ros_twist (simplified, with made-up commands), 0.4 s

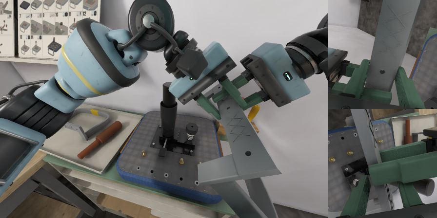R 405 -144 346, 15 64 -75, 17 73 66, 40. L 379 -137 354, -18 -73 -65, 15 64 -76, 40. Base. Head 0 35. Camera 185 0 486, 82 0 -57, 0 -100 0

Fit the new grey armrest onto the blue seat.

right_twist: {linear: {x: 0.030, y: -0.173, z: 0.081}, angular: {x: -0.31, y: 0.06, z: 0.00}}
right_gripper: {position: 0.052}
left_twist: {linear: {x: -0.001, y: 0.003, z: -0.001}, angular: {x: 0.02, y: 0.00, z: 0.02}}
left_gripper: {position: 0.030}
cmd_vel: {linear: {x: 0.000, y: 0.000}, angular: {z: 0.000}}
head: {pan: 0.00, tilt: 0.00}
